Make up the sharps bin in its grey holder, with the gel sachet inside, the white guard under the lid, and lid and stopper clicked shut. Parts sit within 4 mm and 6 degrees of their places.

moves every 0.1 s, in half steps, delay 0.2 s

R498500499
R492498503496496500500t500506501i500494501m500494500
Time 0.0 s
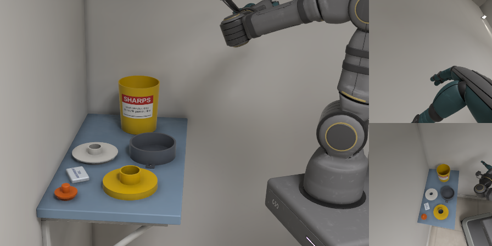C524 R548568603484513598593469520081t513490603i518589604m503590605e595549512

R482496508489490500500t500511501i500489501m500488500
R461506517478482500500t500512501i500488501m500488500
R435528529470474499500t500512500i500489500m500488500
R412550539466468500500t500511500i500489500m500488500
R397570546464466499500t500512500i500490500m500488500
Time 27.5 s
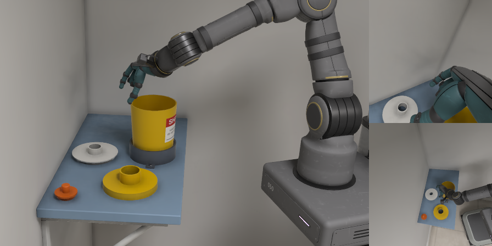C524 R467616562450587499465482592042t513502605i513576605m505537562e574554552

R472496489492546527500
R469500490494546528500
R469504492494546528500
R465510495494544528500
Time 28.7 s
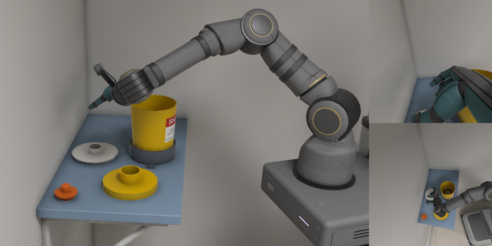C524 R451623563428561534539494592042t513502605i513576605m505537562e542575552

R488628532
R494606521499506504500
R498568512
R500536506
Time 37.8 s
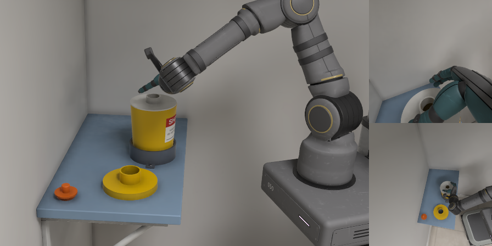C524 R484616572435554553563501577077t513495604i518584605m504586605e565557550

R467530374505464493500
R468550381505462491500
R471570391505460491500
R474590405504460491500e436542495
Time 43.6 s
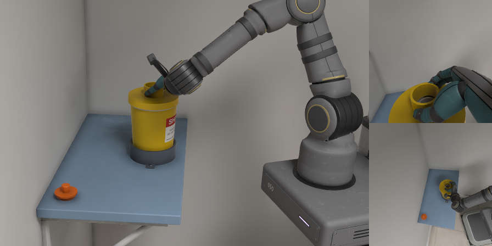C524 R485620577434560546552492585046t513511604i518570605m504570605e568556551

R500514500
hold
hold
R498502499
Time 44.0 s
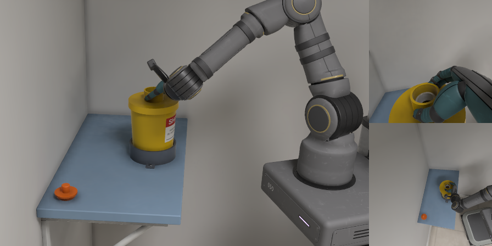C524 R485623577434560546552492585046t513511604i518570605m504570605e567557552

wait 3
R498510499
R500518500
R500528500
R497532501
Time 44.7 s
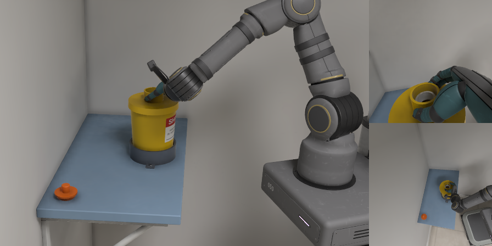C524 R485623577434560546552492585046t514511604i518570605m504570605e566557552

R497536501
R497536503
hold
hold
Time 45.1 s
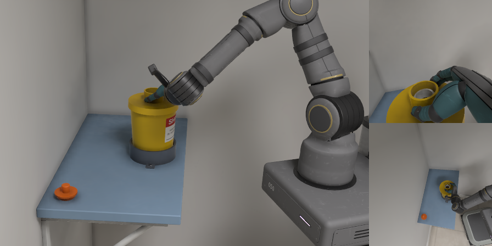C524 R485625576433558547551491585046t518512604i519571605m507570604e565558553

R494520504
R494508504
R494500504
R495494502
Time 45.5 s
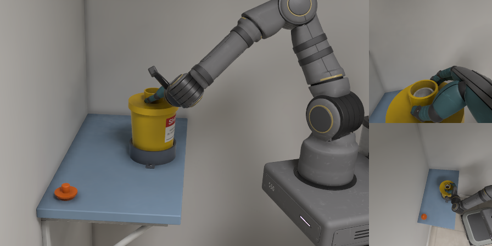C524 R485625576434558547552490585046t519512604i519571605m509570604e564559553

R497494503e507496503
hold
hold
hold
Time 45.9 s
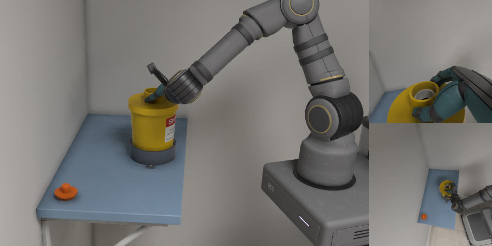C524 R485624576434559546552491585046t515512604i517571605m505570605e565558553

hold
R497500501t500510499i500493500m499496500
R497496501t500504500i500498500m500499500
R497484501t500499500i500501500m500501500
R498470499t500499500i500501500m500501500
R500450500t501499500i500502500m500502500
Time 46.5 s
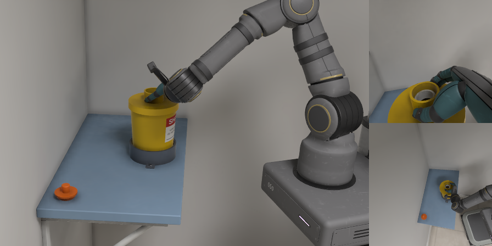C524 R485624577434560546552492585047t514511604i517571605m505570605e566558553

R501440498t501498500i500502500m500502500
R499450497t500493500i500505500m500506500
Rt499488500i500510500m499510500
R498488499t498490500i501507500m499507500
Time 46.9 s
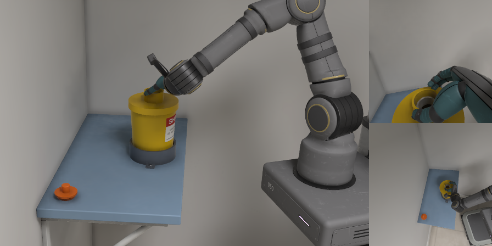C524 R485618577434560545551492585051t515509604i517573605m505572605e569555550

hold
hold
hold
hold
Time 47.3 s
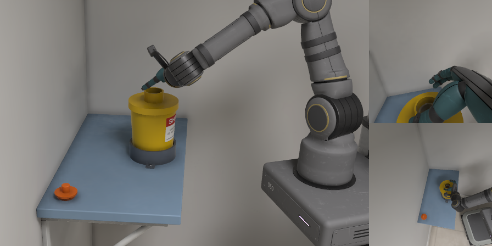C524 R485614576434560546552492585071t513497604i518581605m504581605e571554548

Rt500498500i499502500m499490499
Rt500496500i497505500m500467485
Rt500494499i496507499m501461469
Rt500495499i496505499m502471461
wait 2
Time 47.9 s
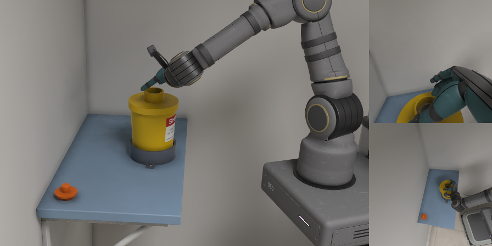C524 R485614576434560546552492585063t513493604i515587605m504549590e571554548

Rt500499500m500499496
hold
R489500489500498500500t500505501i500490501
R474502468500494500500t500511501i500484501
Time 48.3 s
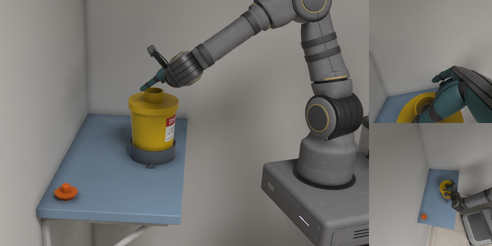C524 R485614576434560546552492585061t513490603i513589604m505537563e571554548

R450510440499486502500t500513501i500485501
R430522415497478501500i500488500e441532520
R418536400497468503500t500507499i500494500e430540520
R413550396497462503500t500505498i500495500
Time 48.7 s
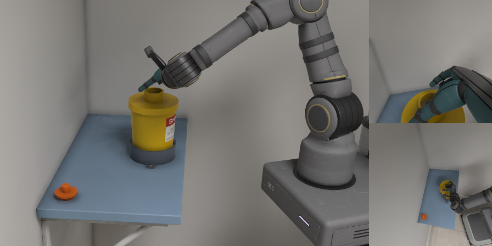C524 R483614574433560545550492586048t513496604i513576605m505537562e568555549

R415564397496456505500t500508499i500498500
R416574400496454505500t500511499i501485498m500500499
R419584403494454504500t500501500i500499500m500499500
R421590405493454506500t500505500i500497500m500499500
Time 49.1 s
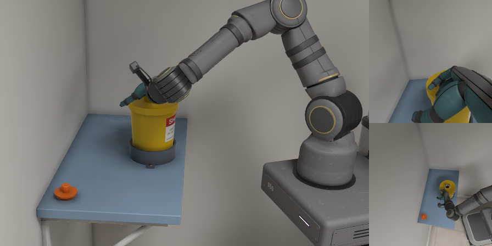C524 R468621557425559530533494594032t513508604i513567605m505537562e557562552

R424594409494454504500t500499501i499507501m500500501e432566500
R424596409496456505500
R424594407496462505500
R422592406496466505500
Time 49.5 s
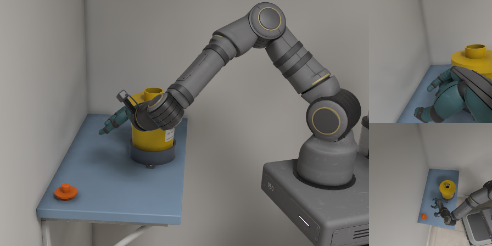C524 R456634541419558509509497600024t513513604i513563605m505536562e546571552

R428582413497472503500
R437570424497478501500
R453550444499486502500
hold
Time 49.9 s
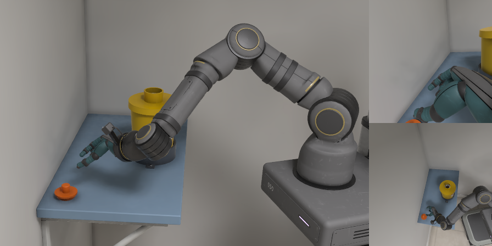C524 R444649526418556492490499600027t513512605i513566605m505537563e535583548

R486512486499496502500
hold
R498500499
hold
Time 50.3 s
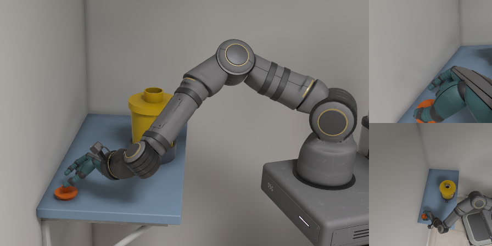C524 R438655519418555487484499599027t513512605i513567605m505537563e531590543

R500502500t500505500i500497500
R500510500t500507500i500495500
R500522500i500494500
R500528500t500506500i500494500
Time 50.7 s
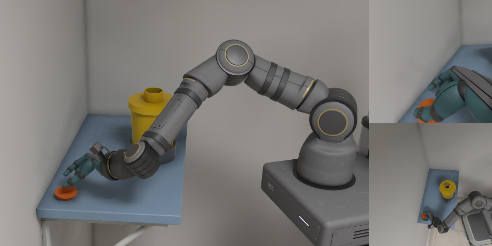C524 R438655518418555487484500599024t513514605i513565606m505537563e531590544

R500530500t500506500i500494500
R499524502t500506500i500494500
R499518502t500506500i500494500
Rt500506500i501494500
